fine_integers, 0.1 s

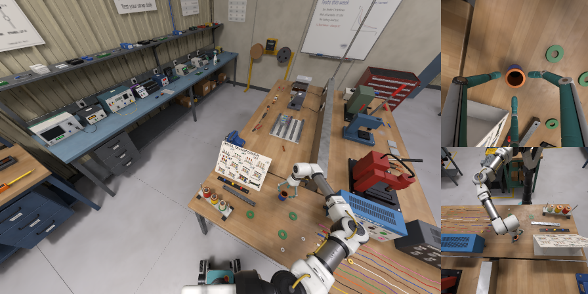R 558 -504 104, 0 1 -100, -77 64 0, 72, tips 0 -42 200, 37 21 199, -36 21 199. Base. Camera 57 -14 1136, 68 -1 -73, -2 -100 -1
55771,-50441,10367,-13246,28464,85,7158,0,-4230,19973,3654,2109,19936,-3647,2099,19935,0,0,0

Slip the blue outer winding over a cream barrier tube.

55791,-50764,10139,-13236,28470,12,7206,0,-4201,19985,3680,2134,19939,-3682,2107,19939,4,10,0
